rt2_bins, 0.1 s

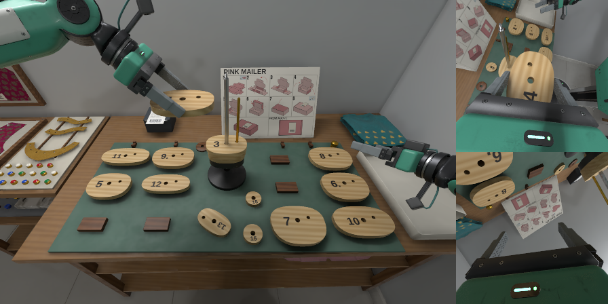R 547 -390 1019, 83 44 -35, -31 87 38, 110. L 530 103 1176, -1 -70 -71, -100 -6 8, 94. Base. Head 0 44. Camera 136 -1 1398, 72 0 -70, 0 -100 0

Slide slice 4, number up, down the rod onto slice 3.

0 126 124 127 117 120 134 0 132 115 139 128 128 128 61 128 128 128 128 128
